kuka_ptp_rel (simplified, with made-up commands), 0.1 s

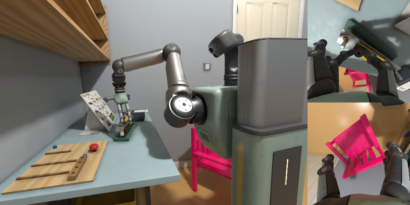R joints -18 141 18 97 -74 46 30, 485 -430 134, 0 0 -100, 0 100 0, 126, tips 0 -75 145, 23 74 147, 0 74 147, -23 74 147. L joints 141 -16 108 111 68 45 5, 417 445 121, 0 0 -100, 98 18 0, 21, tips 0 20 145, 23 -82 143, 0 -18 146, -23 -82 143. Torso joints 445. Base. Camera -491 492 338, 95 -26 -15, -27 -96 -6

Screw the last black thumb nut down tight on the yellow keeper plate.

R: PTP_REL {A1 -0.02, A2 -0.06, A3 0.01, A4 0.08, A5 0.05, A6 -0.08, A7 0.08}
L: PTP_REL {A1 0.88, A2 0.19, A3 1.09, A4 0.22, A5 -1.44, A6 0.42, A7 7.11}
L: GRIP(22.4)
L: SET_middle({middle_x 0.0, middle_y -1.1, middle_z 0.0})
